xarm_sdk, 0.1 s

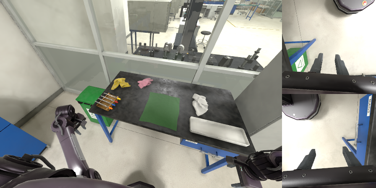R 325 -388 935, 1 0 -100, 100 -4 1, 71. L 340 481 918, 0 -1 -100, -99 17 0, 32. Base. Head 15 45. Camera 127 20 1580, 68 18 -71, 26 -97 0
right.set_servo_cartesian([325.4, -388.0, 934.7, 179.6, -0.2, 87.9])
right.set_gripper_position(549)
left.set_servo_cartesian([340.3, 480.8, 918.1, -179.8, -0.3, -99.8])
left.set_gripper_position(244)
base.move(0.0, 0.0, 0.0)
head.move(15.0, 45.0)

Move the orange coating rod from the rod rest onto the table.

right.set_servo_cartesian([327.3, -388.1, 934.1, 179.8, -0.1, 88.0])
left.set_servo_cartesian([342.3, 480.9, 917.5, -180.0, -0.3, -99.8])
base.move(21.7, 0.0, 0.0)
